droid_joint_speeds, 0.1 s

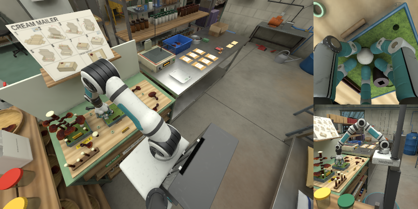R joints -8 44 97 0 39 102, 615 84 69, 0 0 -100, -7 -100 0, 35, tips 0 -27 145, 25 -7 145, 14 20 144, -14 20 144, -24 -7 145. Torso joints 720. Base. Camera -8 133 856, 39 -44 -81, -74 -67 0

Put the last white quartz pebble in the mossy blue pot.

[0.00, 0.00, 0.00, 0.00, 0.00, 0.00, 0.73, 0.000, 0.000, 0.000, 0.010, -0.005, 0.002, 0.000, 0.000, 0.000, -0.008, 0.009, 0.002, -0.010, -0.006, 0.008, 0.000, 0.000, 0.000, 0.00]
